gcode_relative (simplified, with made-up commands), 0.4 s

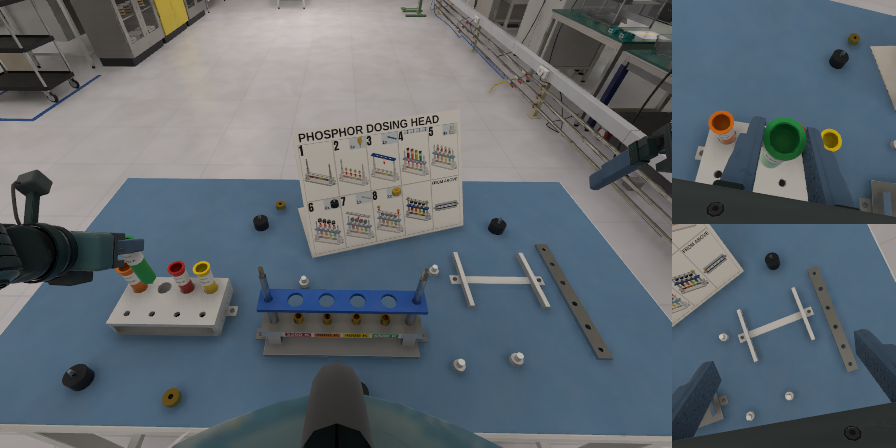R 432 -399 365, 49 -9 -87, -17 -99 0, 110. L 451 344 227, 71 -4 -70, -6 -100 0, 31. Base. Head 0 45. Camera 110 0 611, 71 0 -70, 0 -100 0

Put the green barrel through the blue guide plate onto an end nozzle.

T2 G91 G1 X-6.3 Y-89.6 Z21.2 A0.1 B0.0 C-3.1 S0.0
